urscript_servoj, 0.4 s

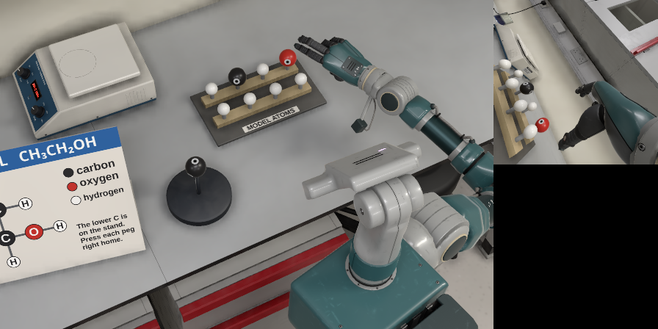R joints -4 55 9 106 74 -13 -44, 595 -378 170, 84 -10 -53, 51 48 71, 96, tips 15 -12 123, 23 106 124, 6 106 125, -10 40 66, -21 39 60. Torso joints 741. Camera -275 477 1528, 45 -33 -83, -61 -79 -1
servoj([-0.0770, 0.9595, 0.1652, 1.8534, 1.2993, -0.2228, -0.7745])
rq_move(0)
set_thumb([0.015, -0.012, 0.123])
set_index([0.023, 0.106, 0.124])
set_middle([0.006, 0.106, 0.125])
set_ring([-0.010, 0.040, 0.066])
set_little([-0.021, 0.039, 0.060])
set_torso([0.741])

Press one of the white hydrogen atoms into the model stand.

servoj([-0.0754, 0.9790, 0.1372, 1.8429, 1.3632, -0.2276, -0.7655])
set_middle([0.005, 0.106, 0.125])
